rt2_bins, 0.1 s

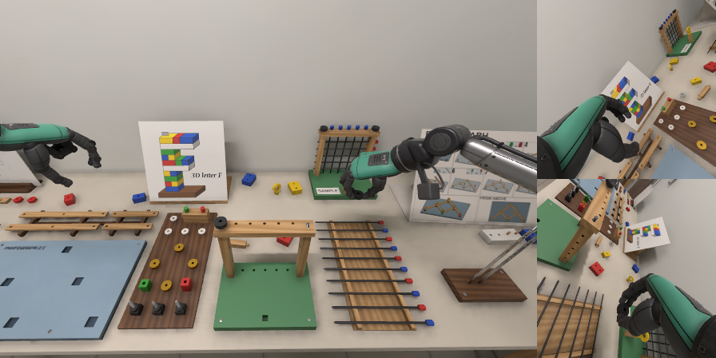R 534 -225 963, 22 -10 -97, 38 92 -1, 17, tips 15 30 124, 24 61 125, 7 63 125, -10 43 56, -22 42 51. L 500 400 1060, 14 -6 -99, -89 43 -15, 46, tips 15 -16 125, 24 -77 125, 6 -78 126, -10 -40 66, -22 -40 59. Base. Head 0 35. Camera 122 2 1355, 77 0 -64, 0 -100 0

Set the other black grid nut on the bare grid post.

0 128 128 128 128 128 128 250 128 128 128 128 128 128 128 128 128 128 128 128 128 128 128 128 128 128 128 128 128 133 128 128 128 128 128 128 128 128 128 128 128 128 128 128 128 128 129 129 128 128
